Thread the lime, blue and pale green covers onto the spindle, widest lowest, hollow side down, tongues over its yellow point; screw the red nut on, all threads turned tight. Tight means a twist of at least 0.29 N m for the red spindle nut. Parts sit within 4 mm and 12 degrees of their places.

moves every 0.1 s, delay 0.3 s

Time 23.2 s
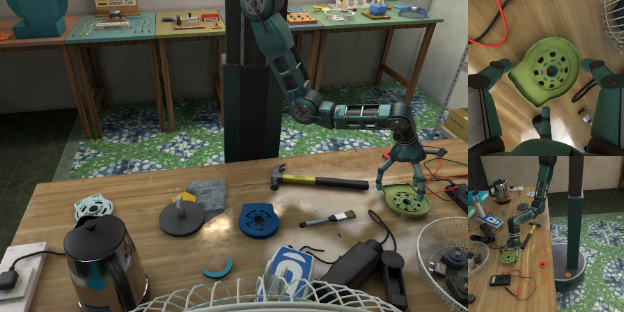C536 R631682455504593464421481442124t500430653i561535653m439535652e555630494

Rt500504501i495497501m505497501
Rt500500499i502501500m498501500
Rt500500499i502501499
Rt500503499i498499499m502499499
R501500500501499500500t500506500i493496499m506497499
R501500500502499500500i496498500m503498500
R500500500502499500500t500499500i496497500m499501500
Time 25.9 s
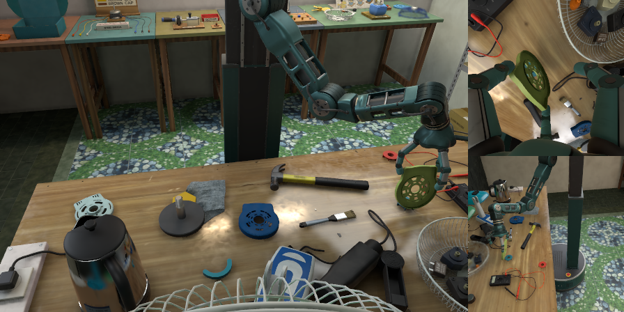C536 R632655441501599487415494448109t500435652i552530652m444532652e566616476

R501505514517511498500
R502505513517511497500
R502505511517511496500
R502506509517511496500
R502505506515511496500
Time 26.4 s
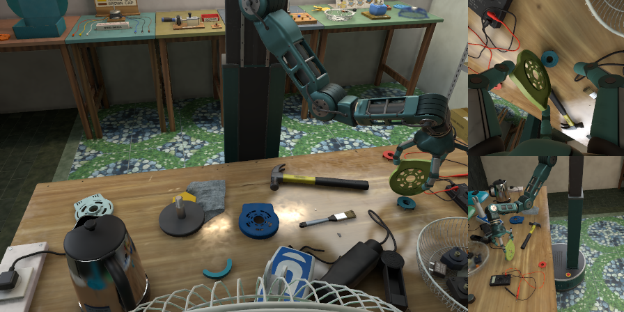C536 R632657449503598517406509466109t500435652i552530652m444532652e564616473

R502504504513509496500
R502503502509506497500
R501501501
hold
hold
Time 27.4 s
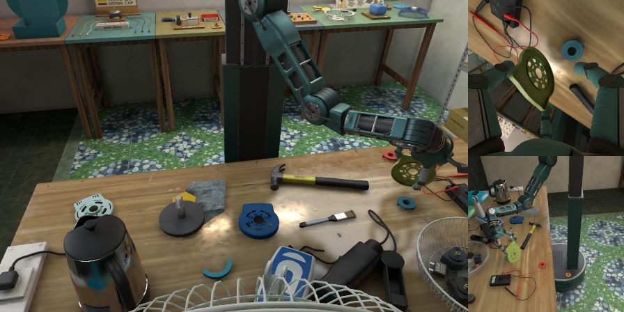C536 R634659453516589543403523489109t500435652i552530652m445532652e560618472

R493511482496500501500
R490511476491500503500
R489510472487500505500
R488513470483500506500
R489516469481500507500
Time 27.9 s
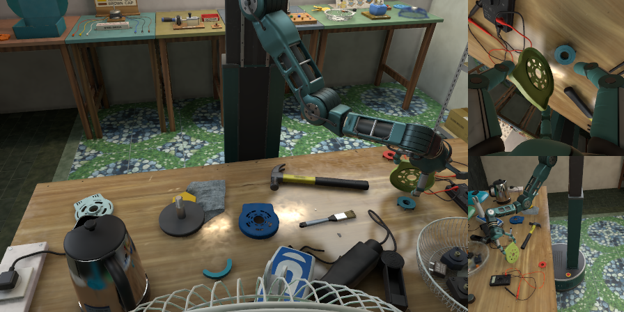C536 R632664447515591539403521488109t500435652i552530652m444532652e560617469

R490521473481500508500
R492525477481500507500
R493528484482500506500
R495529489485500505500
R497526493490500504500
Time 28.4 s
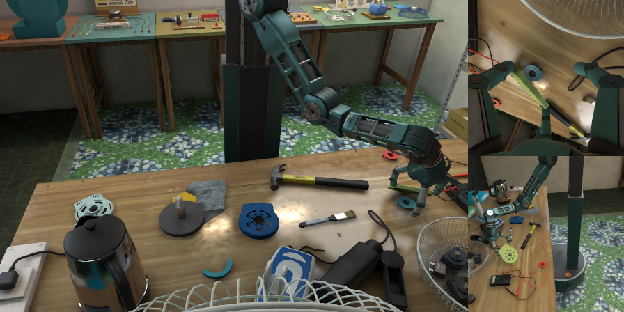C536 R626672432504599510401505484109t500435652i552530652m445532652e560617470

R499522496
R500515498
R500509499
R499504499499500500500
hold
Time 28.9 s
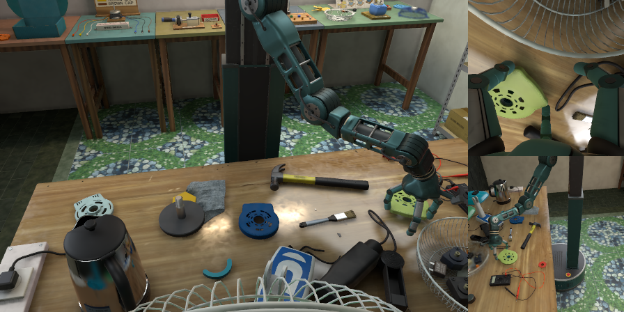C536 R624686427497600492401495484109t500435652i552530652m445532652e560618473

R500500501
hold
hold
hold
R500501500t500501500m502499500
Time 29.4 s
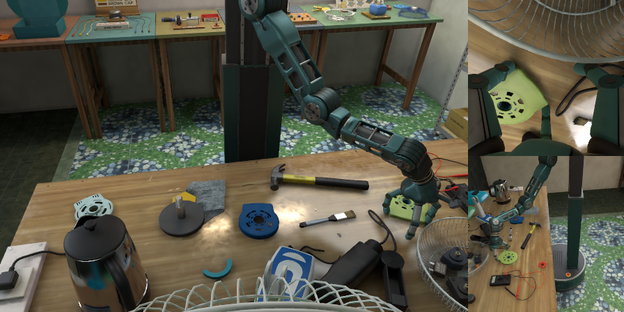C536 R624687426497600491401495484109t500435652i552530652m445532652e560618473

Rt500499500m500500501
Ri501501500m499501500
R500498500t500498500i502501500m498501500
R500492500t500498500i503502500m498501500
R500485501t500497500i503502500m497502500
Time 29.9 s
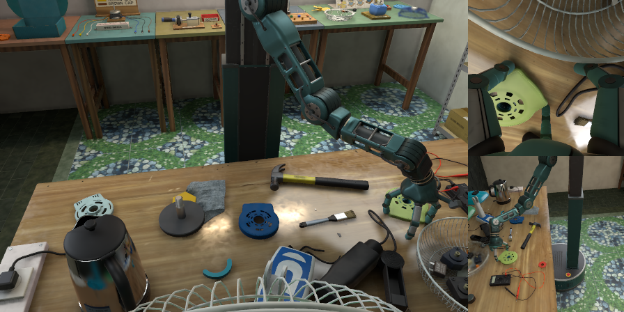C536 R624687426497600491401495484110t500434652i552530652m444532652e560618473

R502485507501500499500t500493500i510506500m493504500
R505490515503500499500t500489500i513508500m489506500
R511495530505500499500t500487501i516509500m487508500
R516497541506500498500
R515499540505500498500t500495500
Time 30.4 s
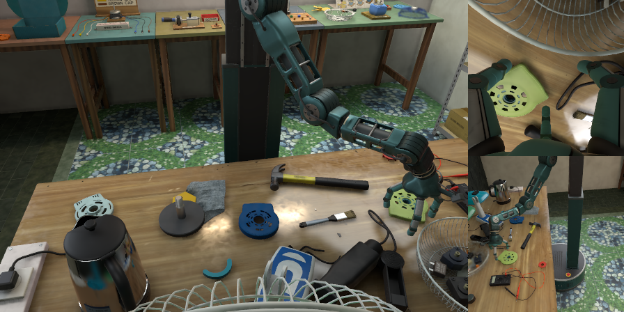C536 R625682429498600493401497484130t500426652i562536653m436537653e560620475

R511499529504500499500
R506500515
hold
hold
hold
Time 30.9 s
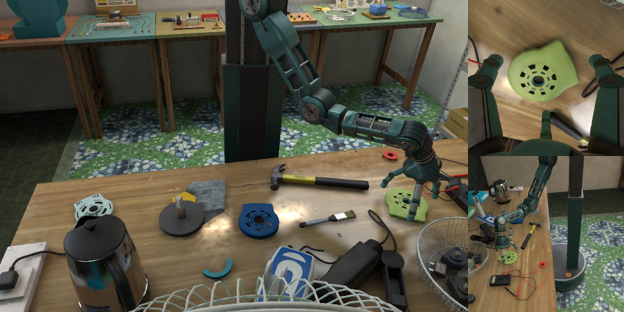C536 R631681445500600500401500483148t500416652i573542653m427542652e560623481

R500505501t500504500i498499500m503498500
R500511503500499499500t500503501i497498501m503498501
R500515503t500507502i492495503m508495503
R500515501t500501500i499500500m501500500
R500509500t500503500i496498501m504497501
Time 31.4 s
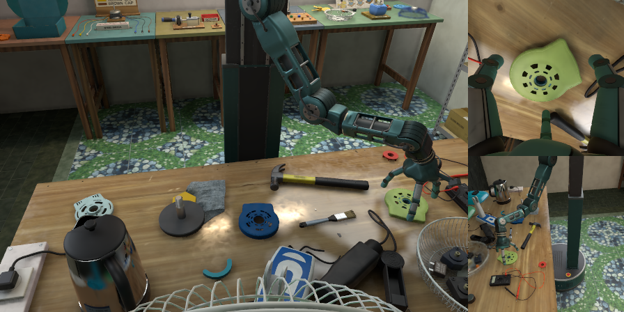C536 R631683446500600500401500483147t500418653i571541653m429541653e560623481

R500503500t500498499i502501498m498501498
Rt500501500i498499500m502499500
Rt500507501i492495502m508495502
Rt500502499i500500499m500500499
Rt500505499i497498498m503498498
Rt500500499i501500500m499500500
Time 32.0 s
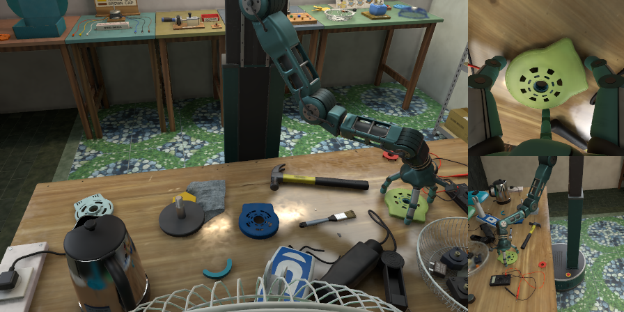C536 R631687446501600500402501483138t500422653i567539654m433538654e560623481

Rt500506502i493496502m507496502
Rt500511502i486492503m514492503
Rt500511502m514492502
R500499500
R500492500
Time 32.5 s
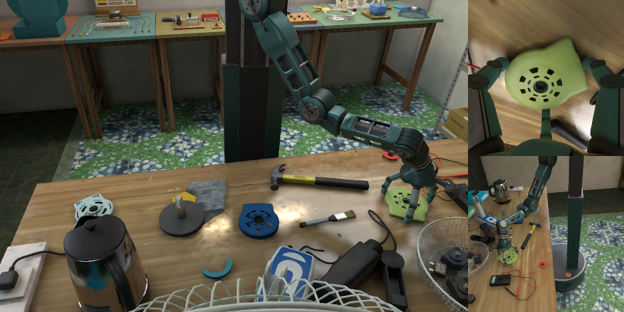C536 R631687446501600500402501483130t500426653i563537654m436537654e560623481

R500485499
R500481496499498500500
R499479492499496499500
R497472481498491498500
R495465470497485496500
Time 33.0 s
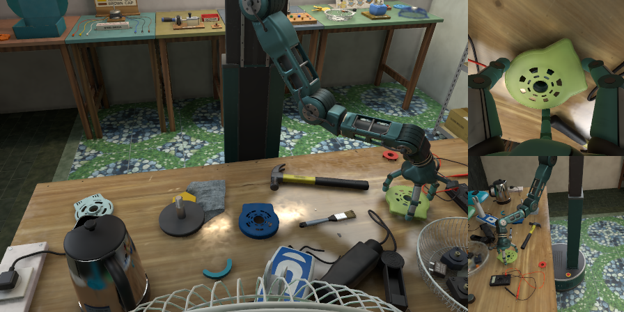C536 R631683446501600500402501482129t500427653i563536654m437536654e560623481

R492466459495480495500
R489473452493476495500
R486481448490472495500
R484486446488469495500
R481490447486467497500
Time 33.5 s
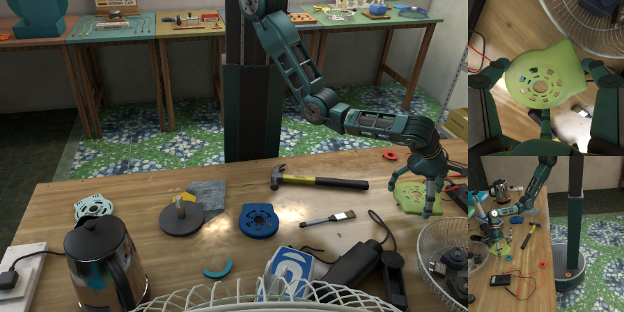C536 R628667429509599493411505455129t500427653i563536654m437536654e560617471

R479492449484466499500
R476493454482466500500
R474493458481467502500
R472494462481468505500
R470494466481468507500
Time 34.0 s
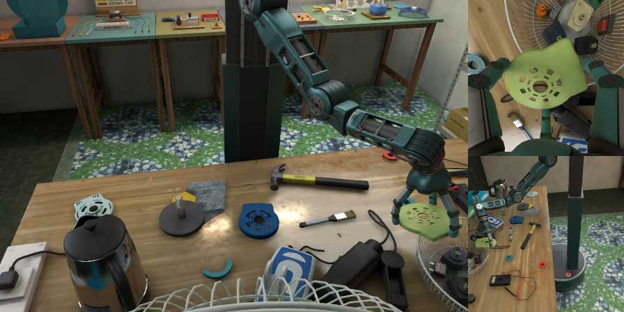C536 R618662402522595477450491414129t500427653i562536654m437536654e559603454

R467496470483468510500
R465498474484468512500
R462499479485468515500
R459500484486469516500
R457500489486469517500
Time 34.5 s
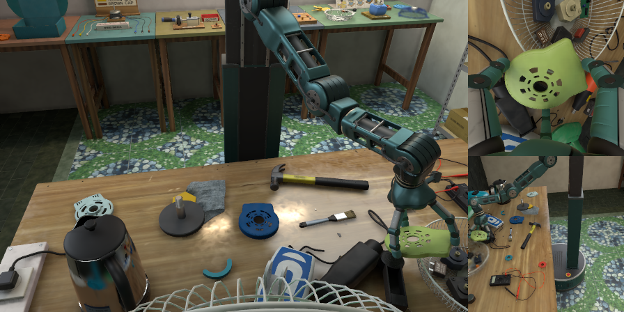C536 R602660385527589463507460409129t500427653i562536654m437536654e555598447

R455500493486470518500
R452500498486470519500m513491502
R450500502488470519500m513491502
R449500508492470521500m513491502
R447500511495471522500m513491502
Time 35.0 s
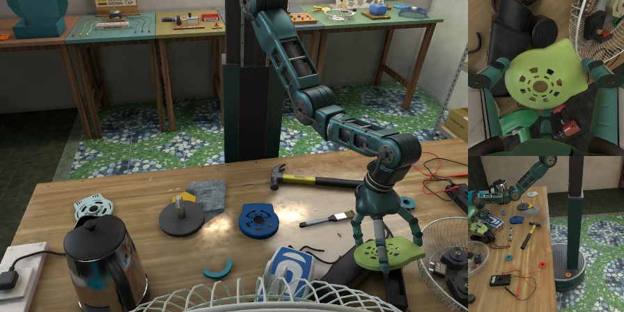C536 R579659379523586455564452440129t500427653i562536654m437536654e548610453

R447500514500471522500m513491502
R446500517505471521500m513491502
R447499520508471520500i488492502m513491502
R447500523509472518500m513491502
R447500526509473515500m513491502
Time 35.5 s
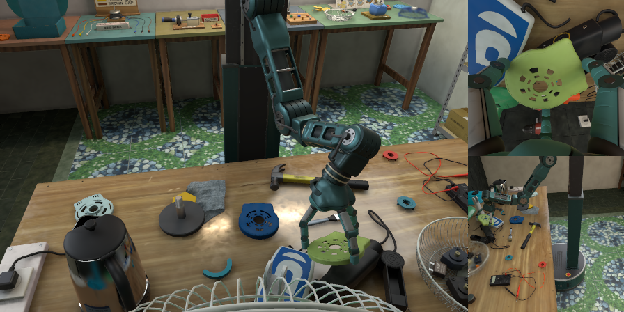C536 R552659385514591462597480487129t500427653i562536654m437536654e538623463

R447500528510474513500m513491502
R448500529510474510500m512491502
R449500529511475508500i488492502m512491502
R450501531511475506500i488492502m512491502
R451500532510476505500i488492502m512491502
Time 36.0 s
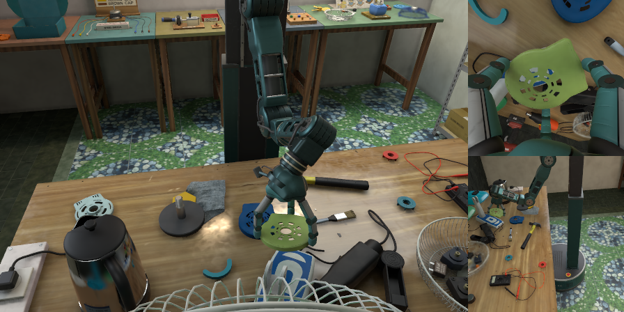C536 R524659399504598482594503533129t500427653i562536654m437536654e526631474

R452500532510477503500i488492502m512491502
R455500531509479501500i488492502m512490502
R464500525507483500500i488492502m512490502
R476500518505489500500i488492502m512490502
R488500509503495500500i488492502m512490502
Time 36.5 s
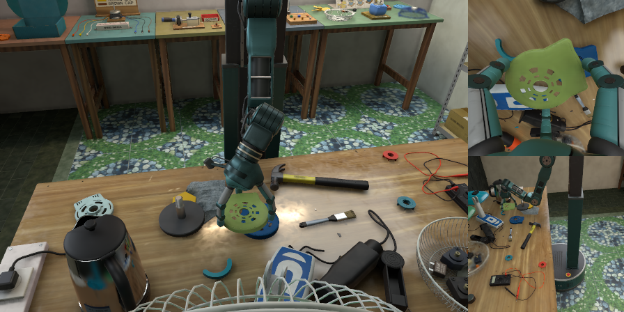C536 R500660415501600500573499568129t500427653i562536654m437536654e516636484

Ri488492502m512490502
Ri488492502m512490502
Ri488492502m512490502
Ri488492502m512490502 B500500499
Ri488492502m512490502 B500500490
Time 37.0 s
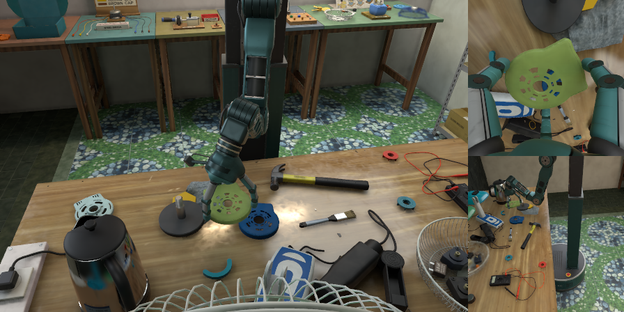C536 R493660420501600505566496575129t500427653i562536654m437536654e513637486

Ri488492502m512490502 B500500474
Ri488492502m512490502 B500500456
R499500500i488492502m512490502 B500500442
R498500500i488492502m512490502 B500500433
Ri488492502m512490502 B500500430
Ri488492502m512490502 B500500434
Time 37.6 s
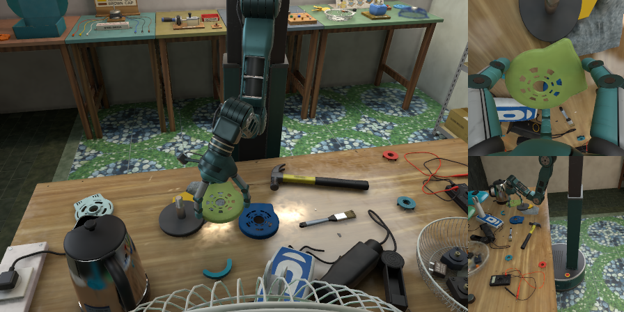C536 R484660423502600505572496569129t500427653i562536654m437536654e509636486

Ri488492502m512490502 B500500443
Ri488492502m512490502 B500500457
Ri488492502m512490502 B500500475
R501500500i488492502m512490502
R502500500500499500500i488492502m512489502
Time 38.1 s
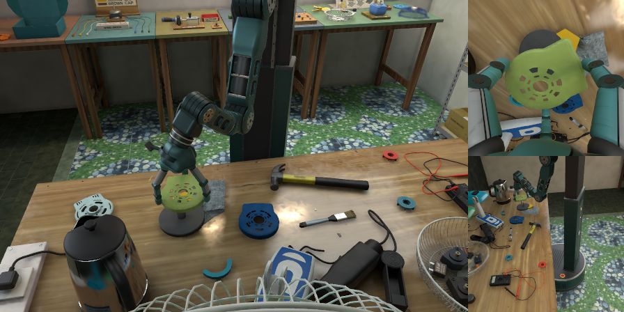C536 R459660433503600504586495551129t500427653i562536654m437536654e499636489

Ri488492502m512489502
Ri488492502m512489502
Ri488492502m512489502
Ri488492502m512489502
Ri488492502m512489502
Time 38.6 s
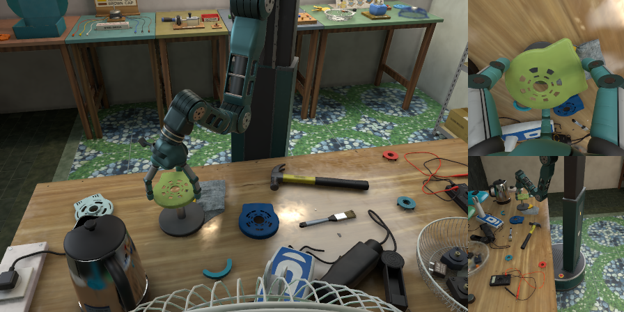C536 R457660435503600504587495550129t500427653i562536654m437536654e498637490

Ri488492502m512489502
Ri488492502m512489502
Ri488492502m512489502
R500501500i488492502m512489502
R502506500500499500500i488492502m512489502
R503513499i488491502m512489502
R504518499499499500500i488491502m512489502
R503520500499499501500i488491502m512489502
R502526501i488491502m512489502
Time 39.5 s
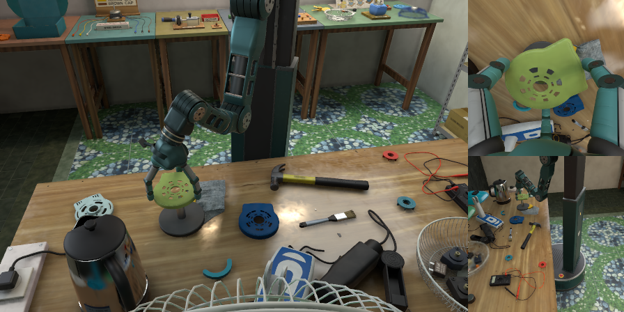C536 R458661435503600504586495550128t500427653i562536654m437536654e499637491

R501530501i488491502m512489502
R501534501i488491502m512489502
R501533501i488491502m512489502
R501526501i488491502m512489502
R500515501i488491502m512489502
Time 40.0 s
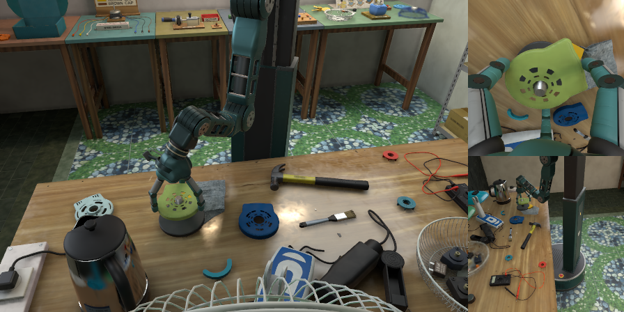C536 R459674435502600504586496551128t500427653i562536654m437536654e502639497

R500506501i488491502m512489502
R500502500i488491502m512489502
Ri488491502m512488502
Ri488491502m512488502
Ri488491502m512488502
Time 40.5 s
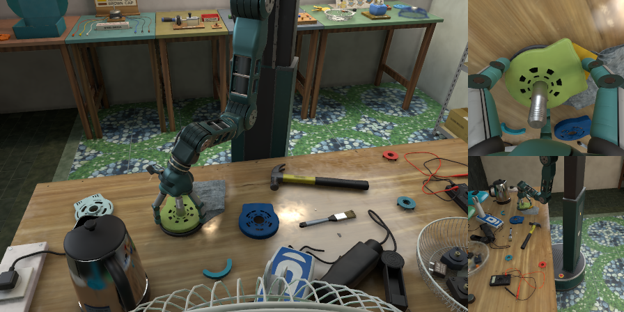C536 R459684435502600503586496551128t500427653i562536654m437536654e504639499

Ri488491502m512488502
Ri488491502m512488502
R501499500i488491502m512488502
Ri488491502m512488502
Ri489491502m512488502
Ri489491502m512488502
Ri489491502m512488502
R500501500t500505501i494495502m506494502
Rt500501500i499500500m501499500
Rt500499500i501500500m499500500
Rt500498500i501501500m499501500
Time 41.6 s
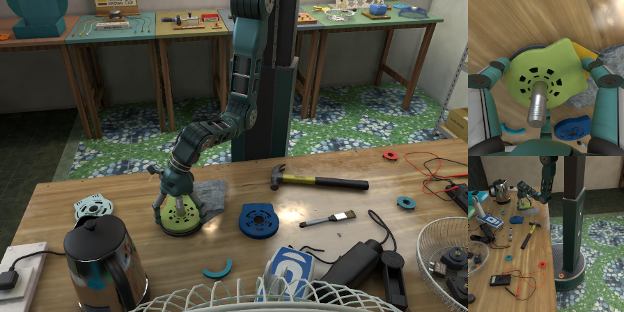C536 R459684435502600503586496551129t500427653i563536654m437536654e504639499

R500495500t500498500i502501500m498501500
R500485500t500498500i502501500
R502478499t500494500i505503500m495503500
R508480496i504502499
R520488491i503502499m497502499
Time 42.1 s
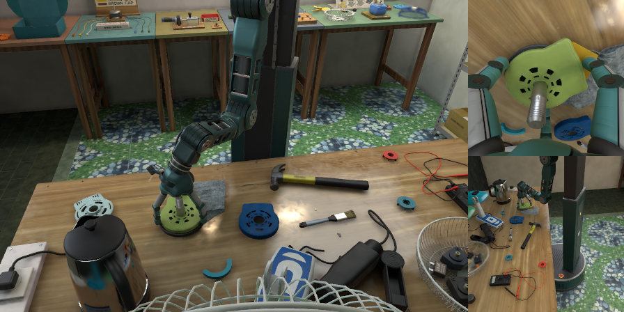C536 R459682435502600503586496551135t500424653i565538654m434538654e504639499

R537497485t500499499i502501499
R550503483499501500500
R556506485m499501500
R558506490499501500500
R559506495499500500500
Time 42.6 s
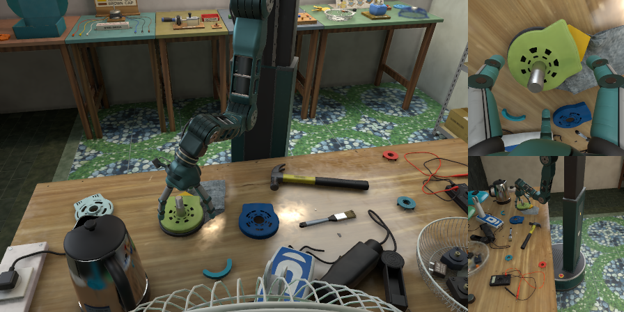C536 R470676431502600503586497551146t500418653i570540653m430540653e506639497

R559506500499500500500
R559506505499500500500
R554506508499501500500
R544505509
R529503507
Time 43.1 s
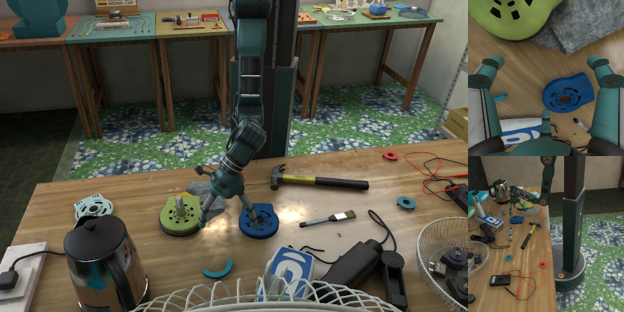C536 R500679427500600501586499550147t500418652i570541653m429541653e512640499

R514501504
hold
R500500500
hold
R500503500t500506501i496498500m503498500
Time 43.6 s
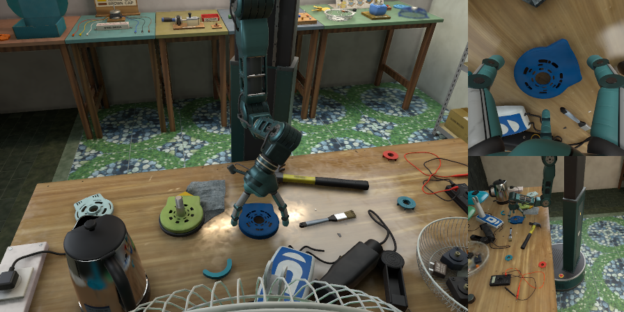C536 R516681431500600500587500550147t500418652i570541653m429541653e514640501

R499509502
R499514503t500504500m503498499
R499516502t500499500i501500500m499500500
R499514500t500502500i495497501m504497501
R500508500t500499500i499500500m501499500
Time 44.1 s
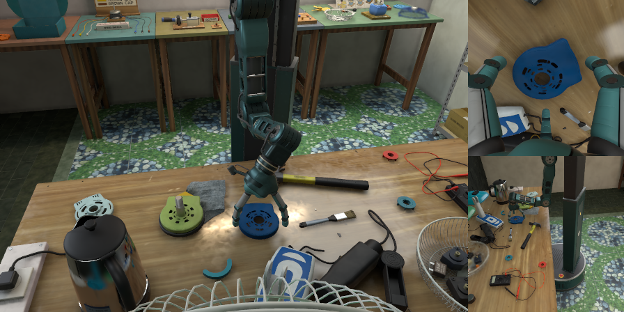C536 R516683431501600500587499550138t500423653i567539653m432539653e514640502

Rt500501500i498499500m503498500
Rt500506501i492496501m508495501
Rt500501500i499500500m500500499
Rt500499499i501501499m499501499
Rt500503499i499499499m502499499
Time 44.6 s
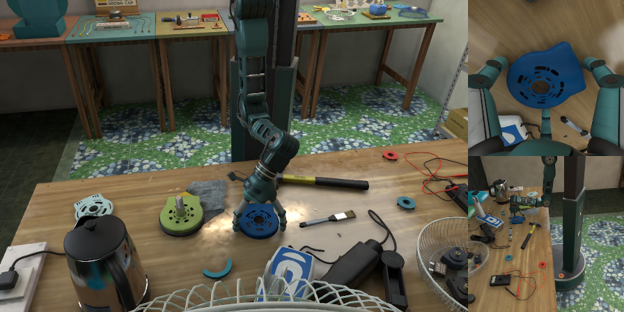C536 R516688431501600500587499550133t500424653i564537653m435537653e514640503

Rt500510499i493496499m508495499
Rt500504501i496498501m505497501
Rt500507502i491495502m510494502
Rt500512502i485491502m516491502
R500498500
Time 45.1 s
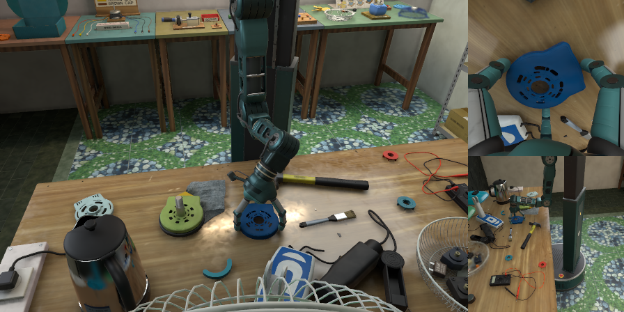C536 R516688431501600500587499550123t500430652i560535652m439535652e514640503

R500493500
R498489499
R495486500
R486483501
R474477501
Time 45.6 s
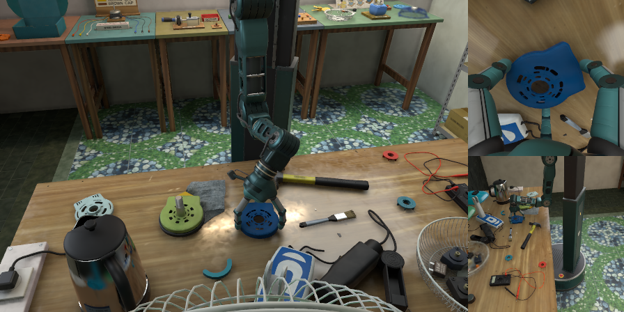C536 R516685431501600500587499550121t500430653i559534653m440534653e514640503

R462473502
R454470502501499500500
R449470502
R448471502
R447475502501500500500
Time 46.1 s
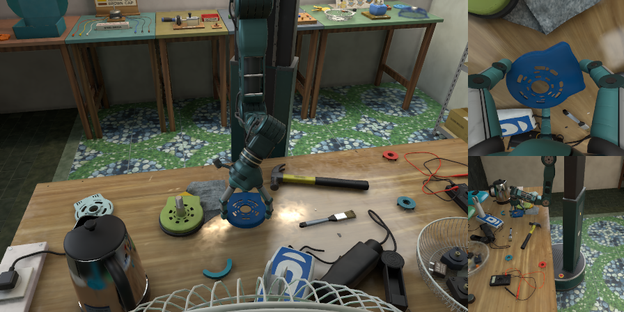C536 R501673432501600501587499550121t500430653i559534653m440534653e512640502

R446480502
R445486502501499500500
R446493503
R453498503
R466501502501500501500
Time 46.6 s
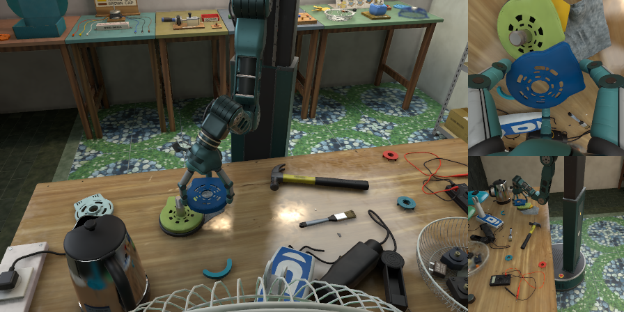C536 R474662433502600502586497551121t500430653i559534653m440534653e505638494

R481501501
R492500499
hold
hold
hold
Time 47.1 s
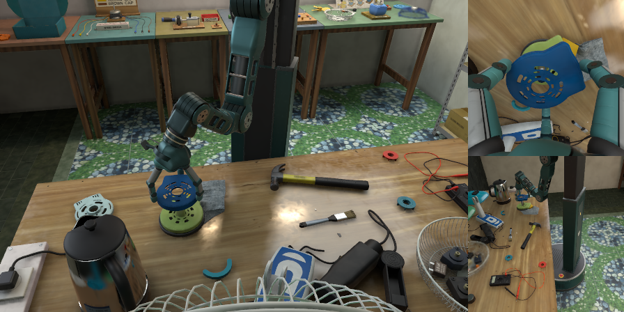C536 R458661434502600503586497551121t500430653i559534653m440534653e499637491

R501504501
R502509502500501499500
R502513503
R501516502
R501522502
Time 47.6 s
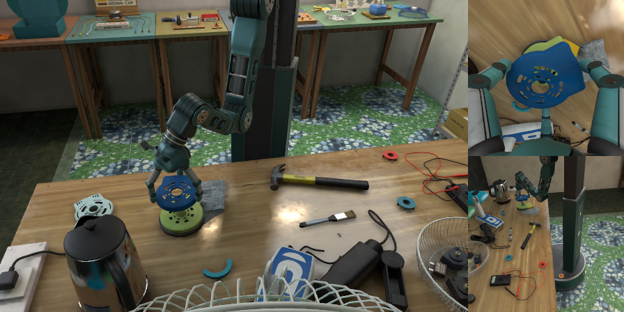C536 R459663434502600503586497551121t500430653i559534653m440534653e500637492

R501526501
R501528501
R501526501
R501519501
R500511500
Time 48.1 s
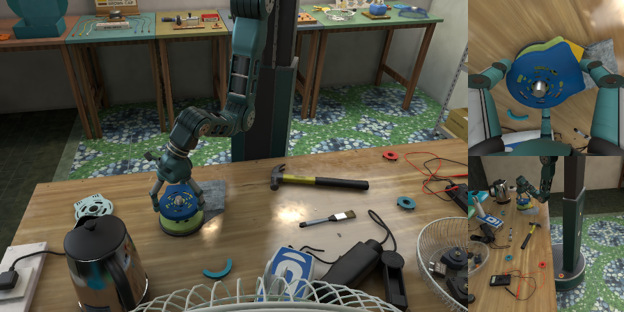C536 R459674435503600503586496551121t500430653i559534653m440534653e502639496

hold
hold
hold
R500501501t500505500i493496501m507495501
Rt500501500i500500501m500500501
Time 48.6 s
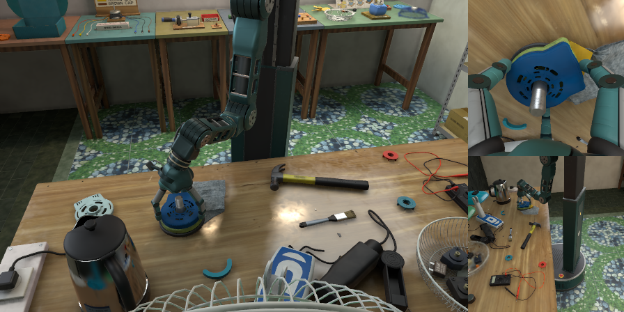C536 R459680435503600503586496551121t500430653i559534653m440534653e503639498

R500500500t500499500i501500500m499500500
R500499500t500499500i501501500m499501500
R500494500t500498500i502501500m499501500
R500489500t500498500i502501500m498501500
R500485500t500496500i504502500m496502500
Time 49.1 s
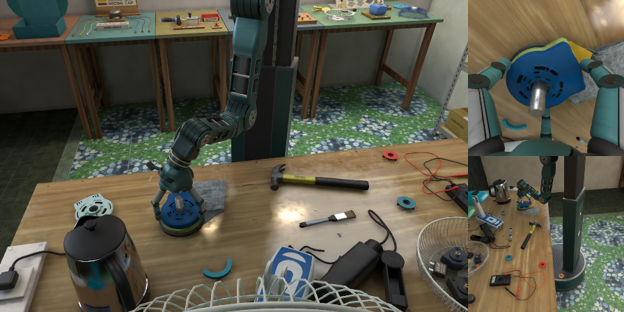C536 R459680435503600503586496551125t500428653i561535653m439535653e503639498

R499482500
R493476500500502500500i503501499
R484472501500503500500
R469472502500505500500
R455477503500507501500
